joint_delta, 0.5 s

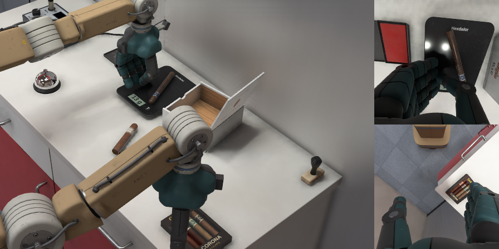R joints 81 -9 43 13 -117 -57, 628 71 206, -2 0 -100, 1 100 0, 156, tips 0 -96 181, 43 93 184, 14 93 184, -14 93 184, -43 93 184. L joints 42 64 29 -134 93 -80, 462 767 56, -1 0 -100, 77 -63 -1, 0, tips 0 12 180, 43 -7 183, 14 -7 183, -14 -7 183, -43 -7 183. Torso joints 563. Camera 647 -777 1239, -2 75 -66, 100 6 5

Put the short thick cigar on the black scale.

R499500502500499500500 L360547764597507667538t500524500i500475500m500480500r500480500l500475500
